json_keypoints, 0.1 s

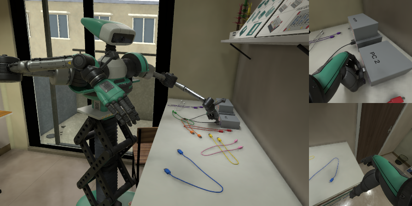R 416 -336 321, 15 44 -88, 94 -34 -1, 96, tips 15 -12 123, 21 106 124, 4 106 125, -13 107 122, -28 104 102. L 511 584 23, 42 19 -89, 43 -90 1, 3, tips 18 -33 106, 18 -60 108, 6 -43 68, -10 -41 61, -21 -40 55. Base. Camera 851 -860 568, -50 81 -29, 84 54 5
{"right": {"points": [397.6, -389.1, 426.7, 361.4, -316.3, 321.1, 470.6, -355.4, 320.5], "thumb": [15.0, -12.0, 123.1], "index": [21.1, 105.6, 124.2], "middle": [4.0, 106.3, 125.3], "ring": [-12.5, 106.7, 121.6], "little": [-28.1, 104.4, 102.2]}, "left": {"points": [460.2, 560.7, 129.7, 515.6, 573.3, 23.3, 505.6, 594.2, 23.1], "thumb": [17.5, -33.2, 106.0], "index": [18.1, -59.6, 107.9], "middle": [6.0, -43.2, 68.0], "ring": [-9.6, -41.0, 61.1], "little": [-21.0, -39.7, 55.3]}, "base": [0.0, 0.0, 0.000]}

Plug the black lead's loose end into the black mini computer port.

{"right": {"points": [397.5, -389.2, 426.8, 361.3, -316.4, 321.1, 470.5, -355.4, 320.5]}, "left": {"points": [460.5, 559.5, 129.5, 515.3, 573.1, 23.1, 506.3, 592.0, 22.9], "thumb": [17.6, -34.2, 105.1], "index": [18.3, -56.5, 106.4], "middle": [6.0, -43.3, 68.3], "ring": [-9.7, -41.0, 61.1], "little": [-20.6, -39.7, 55.4]}, "base": [0.0, -0.1, 0.000]}
